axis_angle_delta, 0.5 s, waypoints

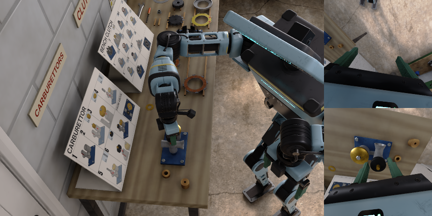R 522 -166 129, 0 0 -100, 32 95 0, 52. L 415 271 334, 0 0 -100, 0 100 0, 110. Base. Camera 877 548 1286, -27 -57 -77, -83 54 -11

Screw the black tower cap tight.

right position: 0.0 0.0 0.0; rotation: 0.00 0.00 1.00 59.0
left position: 0.0 0.0 0.0
